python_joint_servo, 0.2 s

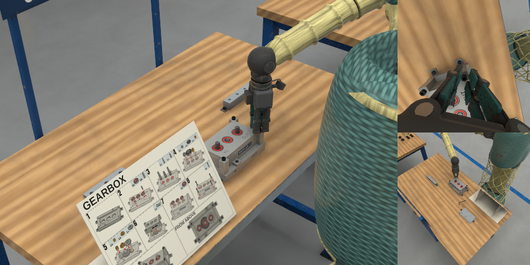R joints 96 73 63 131 77 73 17, 516 -333 96, 0 0 -100, -68 73 0, 17. Torso joints 810. Base. Camera -146 1079 1242, 43 -68 -60, -85 -52 -2
arm.servo_j([1.670, 1.268, 1.096, 2.281, 1.343, 1.267, 0.292])
arm.gripper.move(0.017)
torso.move(0.810)
base.move(0.000, 0.000, 0.000)

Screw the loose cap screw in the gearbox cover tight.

arm.servo_j([1.700, 1.263, 1.061, 2.282, 1.345, 1.258, -0.141])
